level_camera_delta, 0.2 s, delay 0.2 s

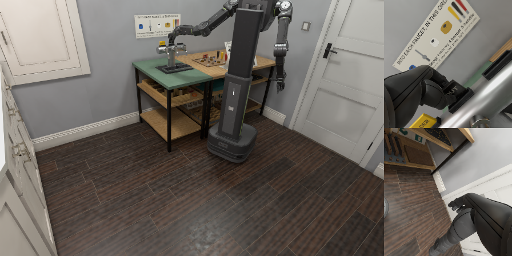R 835 794 1895, 11 98 -16, 45 9 89, 81, tips 13 -10 103, 18 89 104, 3 90 105, -11 90 102, -24 88 86. L -182 500 2346, -26 94 21, 52 32 -79, 1, tips 13 -31 104, 19 -44 105, 8 -44 105, -8 -36 47, -19 -35 43. Base. Camera 1515, 3 55 84, 100 -5 0

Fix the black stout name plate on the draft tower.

R500500500500500500500t500500500i500500500m500500500r500500500l500500500 L501504500501499498499t502481492i498510496m496510495r500500500l500500500 B500500500
